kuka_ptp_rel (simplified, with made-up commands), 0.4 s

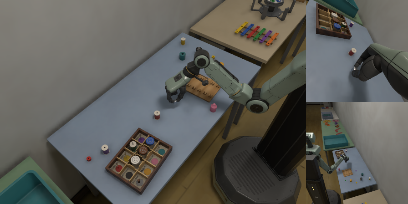R joints 47 16 111 20 -95 -28, 503 -335 73, 0 0 -100, 98 -22 0, 3, tips 20 40 149, 21 72 150, 8 53 76, -14 51 68. Torso joints 615. Base. Camera 916 355 1025, -25 -59 -77, -90 43 -4

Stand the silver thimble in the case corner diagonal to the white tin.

PTP_REL {A1 -11.81, A2 2.35, A3 -1.97, A4 -6.61, A5 2.00, A6 8.68}
GRIP(0.0)
